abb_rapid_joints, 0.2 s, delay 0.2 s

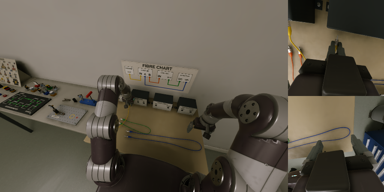R joints 10 10 14 121 0 35 -11, 363 -244 1013, 0 0 -100, 0 -100 0, 94. L joints 11 38 15 89 5 25 -15, 540 274 933, 22 1 -98, 0 -100 -1, 11. Torso joints 728. Base. Camera 22 20 1607, 69 17 -71, 24 -97 0
T_ROB_R: MoveAbsJ [10.4,9.5,14.4,121.0,0.2,35.2,-10.6], vmax, fine, tool0;
T_ROB_R: g_MoveTo 94.0;
T_ROB_L: MoveAbsJ [11.0,37.6,15.3,89.4,4.9,25.3,-15.3], vmax, fine, tool0;
T_ROB_L: g_MoveTo 10.7;
Set_torso [728.1];
Set_base [0.0,0.0,0.0];

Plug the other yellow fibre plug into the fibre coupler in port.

T_ROB_L: MoveAbsJ [10.6,38.6,14.6,87.8,4.5,26.6,-14.6], vmax, fine, tool0;
T_ROB_L: g_MoveTo 0.0;
Set_base [0.1,0.0,0.0];
